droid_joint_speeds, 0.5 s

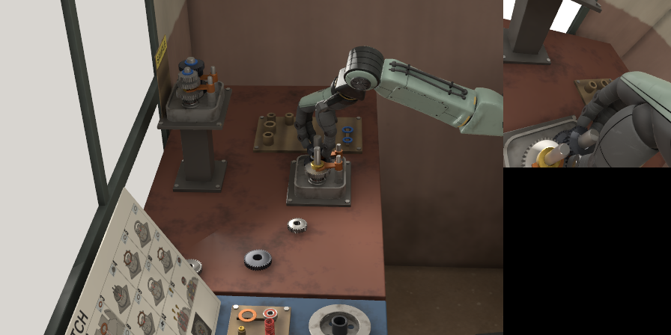R joints -23 0 115 -29 -90 46, 531 94 95, 0 0 -100, 87 -50 0, 38, tips 20 26 149, 31 84 150, 8 83 150, -14 52 67. Torso joints 757. Base. Camera -75 1550 1079, 39 -74 -55, -90 -44 -5

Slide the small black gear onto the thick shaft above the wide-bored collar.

[0.00, 0.00, 0.01, 0.00, -0.01, 0.00, 0.62, -0.001, -0.011, 0.000, 0.000, 0.008, 0.000, 0.000, 0.011, 0.001, 0.000, 0.000, 0.000, 0.000, 0.000, 0.000, 0.000]
